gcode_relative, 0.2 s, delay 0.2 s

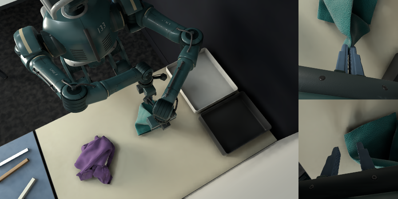R 339 143 818, 13 0 -99, 99 -3 13, 35. L 514 110 901, -6 0 -100, 1 100 0, 4. Base. Camera 747 -44 1807, -36 17 -92, 47 88 -2

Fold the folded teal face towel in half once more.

T1 G91 G1 X1.9 Y2.1 Z-11.0 A0.0 B-0.6 C-0.5 S34.6
T2 G91 G1 X0.0 Y0.0 Z0.0 A0.0 B0.0 C0.0 S0.0
